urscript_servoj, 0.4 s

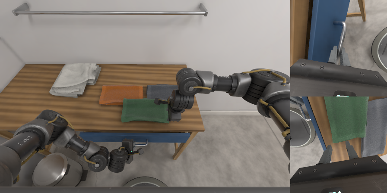R joints 72 23 -91 110 -83 -32 84, 480 -126 911, 24 7 -97, 97 0 24, 44. L joints 50 19 -134 101 30 -64 12, 380 65 733, 57 -27 -78, -81 0 -59, 12. Torso joints 832. Base. Head 0 52. Camera 128 0 1521, 61 0 -79, 0 -100 0
servoj([1.2492, 0.4022, -1.5820, 1.9164, -1.4419, -0.5607, 1.4630]) # right
rq_move(153) # right
servoj([0.8730, 0.3249, -2.3354, 1.7697, 0.5154, -1.1124, 0.2156]) # left
rq_move(228) # left
set_torso([0.832])
set_base([0.000, 0.000, 0.0000])
set_head([0.0002, 0.9090])

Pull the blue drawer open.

servoj([1.2496, 0.4034, -1.5822, 1.9212, -1.4435, -0.5617, 1.4672]) # right
servoj([0.7768, 0.3903, -2.2030, 1.8533, 0.4381, -1.1437, 0.1345]) # left
rq_move(255) # left
set_base([0.000, 0.000, -0.0001])
